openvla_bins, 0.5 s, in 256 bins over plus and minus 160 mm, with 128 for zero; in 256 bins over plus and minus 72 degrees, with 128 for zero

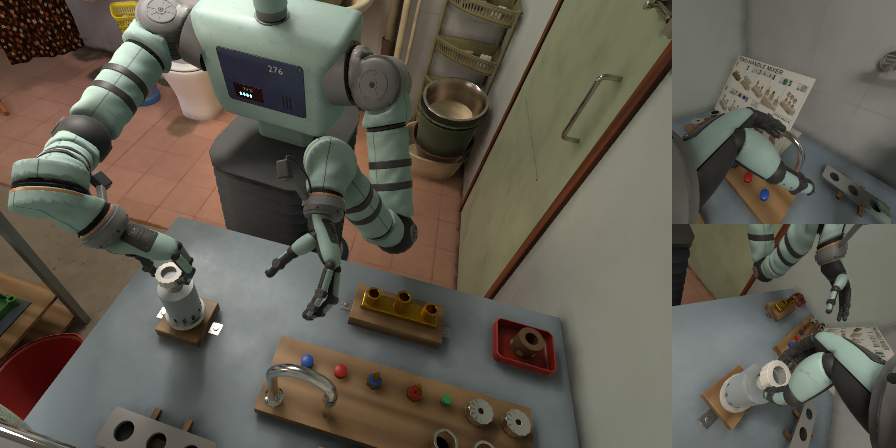R -264 78 603, -8 65 75, 99 13 -1, 33, tips 12 15 104, 17 61 105, 3 60 105. L -63 94 532, -65 76 2, -68 -59 44, 74, tips 12 4 105, 18 -82 105, 3 -83 105. Base. Camera 689, 9 -66 -75

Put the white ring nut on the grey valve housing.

128 129 128 132 96 91 56 128 128 128 128 128 128 128 128 128 128 128 128 128 128 128 234 128 128 128 128 128 128 128 128 128 128 128 128
